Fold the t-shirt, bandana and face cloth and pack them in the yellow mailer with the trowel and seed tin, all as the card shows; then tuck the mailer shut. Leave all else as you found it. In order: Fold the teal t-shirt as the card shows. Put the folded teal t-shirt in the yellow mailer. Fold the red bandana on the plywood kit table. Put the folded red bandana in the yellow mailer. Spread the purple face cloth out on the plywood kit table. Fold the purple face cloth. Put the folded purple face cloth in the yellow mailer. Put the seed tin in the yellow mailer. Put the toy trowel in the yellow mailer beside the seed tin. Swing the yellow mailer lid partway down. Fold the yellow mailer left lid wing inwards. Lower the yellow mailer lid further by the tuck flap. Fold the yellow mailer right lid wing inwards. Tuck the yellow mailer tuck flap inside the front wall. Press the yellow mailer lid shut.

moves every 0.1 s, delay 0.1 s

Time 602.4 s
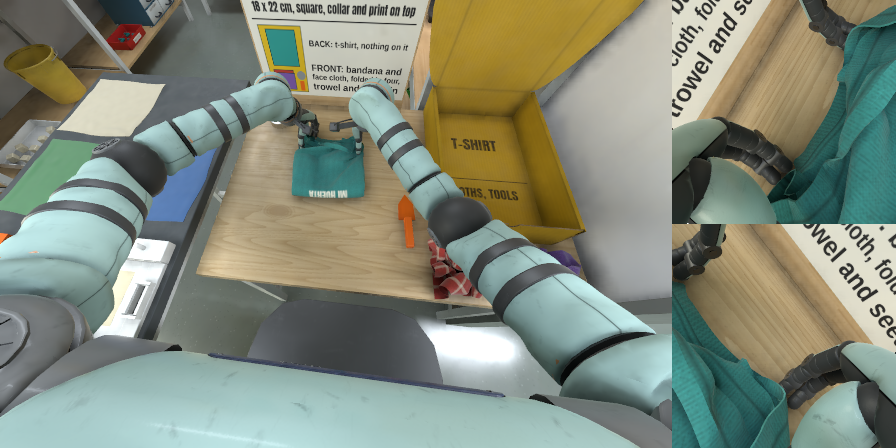C565 R514625376500599490501510599054t512506605i518572605m503572605e548585291 L478625380495600491456490411054t512494605i518428605m504428605e418570310 E507555

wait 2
R500499499 L500500499
R500500499 Lt501500499
R501500498
Rt501500500 L501500498
R501500498
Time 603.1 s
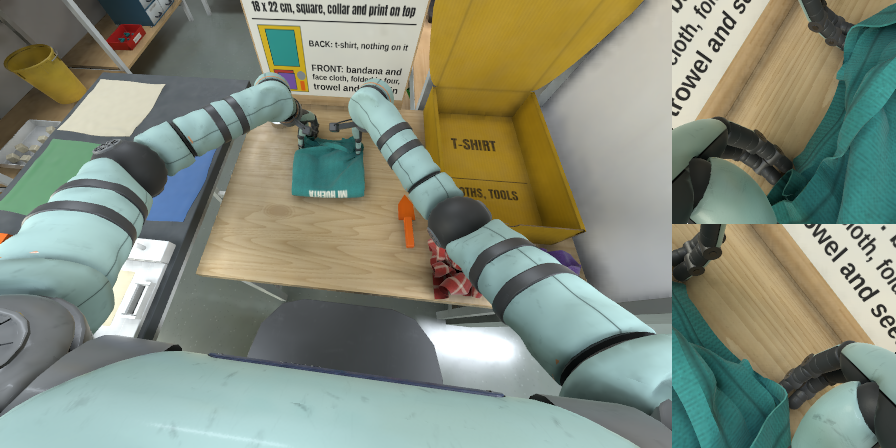C565 R513626376500599490501510599054t512506605i518572605m503572605e548585291 L477626380495600491456490411054t513494604i518428605m504428605e418570310 E507555

hold
L500500499
R501500499t501499500 Lt500500501
hold
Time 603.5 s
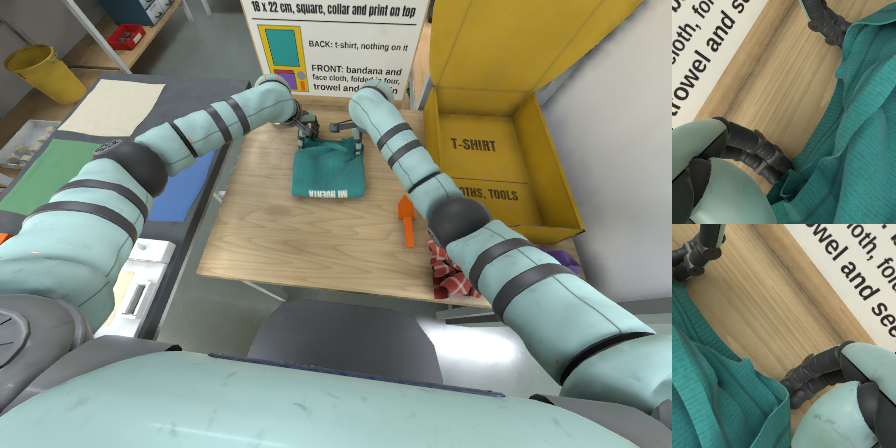C565 R513626376500599490501510599054t513506605i518572605m503572605e548585291 L478626380495600491456490411054t513494604i518428605m504428605e418571310 E507555

Lt500499501m499499500
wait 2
R500500498t500504500i500496500m500496500 L500500498t500497500i500504500m500504500
R500500497t500505500i500495500m500495500 L500501497499500500500i500505500m500505500
R501500496499501500500t500505500i500495500m500495500 L499501497498500500500t500497500i500505500
